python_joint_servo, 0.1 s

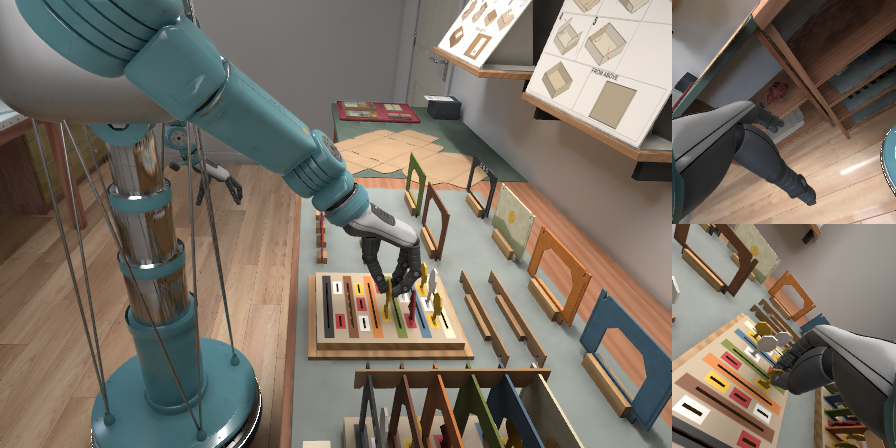R joints 30 62 -74 88 1 -38 87, 421 -427 927, 7 -10 -99, 98 -20 9, 0, tips 15 39 124, 21 54 126, 4 55 125. L joints 15 36 -116 60 -49 -49 153, 144 310 718, -1 0 -100, -100 0 1, 96, tips 15 12 123, 21 -106 124, 4 -106 125. Torso joints 537. Base. Camera 211 -911 1317, 21 85 -49, 98 -21 5
right.servo_j([0.525, 1.080, -1.295, 1.543, 0.025, -0.657, 1.517])
right.gripper.move(0.000)
right.move_thumb(0.015, 0.039, 0.124)
right.move_index(0.021, 0.054, 0.126)
right.move_middle(0.004, 0.055, 0.125)
left.servo_j([0.263, 0.622, -2.026, 1.049, -0.863, -0.860, 2.673])
left.gripper.move(0.096)
left.move_thumb(0.015, 0.012, 0.123)
left.move_index(0.021, -0.106, 0.124)
left.move_middle(0.004, -0.106, 0.125)
torso.move(0.537)
base.move(0.000, 0.000, 0.000)

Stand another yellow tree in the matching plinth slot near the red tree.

right.servo_j([0.519, 1.080, -1.291, 1.534, 0.019, -0.640, 1.527])
right.move_thumb(0.015, 0.043, 0.123)
right.move_index(0.021, 0.050, 0.124)
right.move_middle(0.004, 0.054, 0.125)
left.servo_j([0.263, 0.622, -2.026, 1.049, -0.862, -0.861, 2.672])
